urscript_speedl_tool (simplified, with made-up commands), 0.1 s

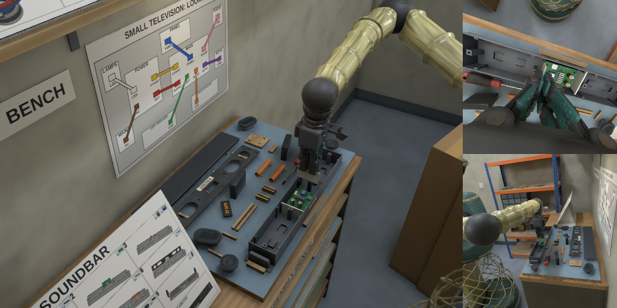R 213 768 906, 0 100 0, -53 -1 -85, 2. Base. Camera 897, 0 62 78, 100 1 0

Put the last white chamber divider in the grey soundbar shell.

speedl(in_tool([0.011, -0.005, 0.002, 0.00, 0.00, 0.00]), a=5)
rq_move(255)
set_base([0.000, 0.000, 0.00])
